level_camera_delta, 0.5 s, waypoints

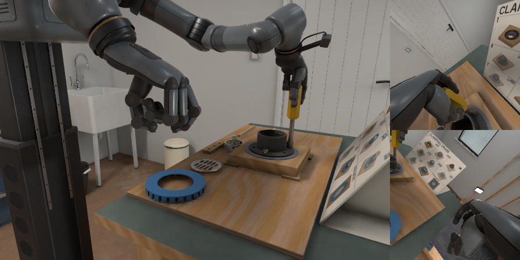R -48 114 390, 0 100 0, 96 -1 -27, 9, tips 17 29 107, 25 64 109, 6 44 75, -13 40 67. L 282 125 747, 2 100 -1, -50 0 -86, 33, tips 17 -22 123, 26 -71 124, 6 -72 125, -13 -40 66. Base. Camera 319, 0 27 96, 100 0 0

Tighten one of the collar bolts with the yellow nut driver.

R500500499500500500501t500500500i500500500m500500500r500500500 L500500499500526500490t500495500i499509500m500505499r500500500 B500500500
